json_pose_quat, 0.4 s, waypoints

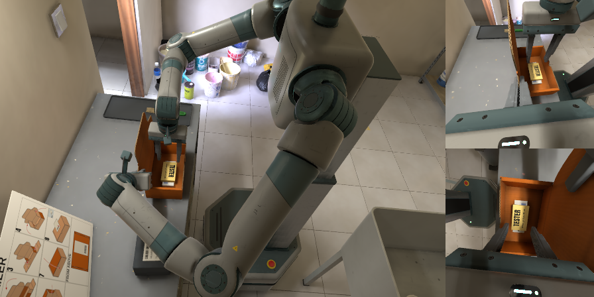R 457 20 99, 1 -1 -100, 100 -5 1, 62. L 540 133 148, -8 -71 -70, -99 0 11, 2. Base. Camera 363 722 1012, -10 -64 -76, -99 1 12
{"right": {"position": [0.457, 0.020, 0.099], "rotation": [0.005, 0.726, 0.688, 0.000], "gripper": 0.062}, "left": {"position": [0.540, 0.133, 0.148], "rotation": [0.306, 0.666, -0.638, 0.236], "gripper": 0.002}, "base": [0.000, 0.000, 0.000]}

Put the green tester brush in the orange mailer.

{"right": {"position": [0.460, -0.095, 0.113], "rotation": [0.004, 0.862, 0.507, 0.001], "gripper": 0.054}, "left": {"position": [0.540, 0.133, 0.147], "rotation": [0.304, 0.667, -0.639, 0.235], "gripper": 0.000}}
